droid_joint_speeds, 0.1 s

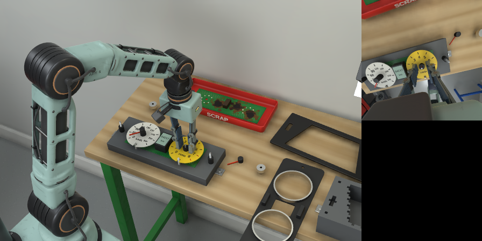R joints 7 10 -4 115 1 55 -18, 425 -72 42, -1 0 -100, 12 -99 0, 30. Torso joints 256. Base. Camera -358 -755 1163, 53 47 -70, 59 -80 -9

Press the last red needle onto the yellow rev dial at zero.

[0.00, -0.05, -0.01, -0.07, 0.00, 0.13, 0.04, 0.78, 0.001, 0.000, 0.000, 0.00]
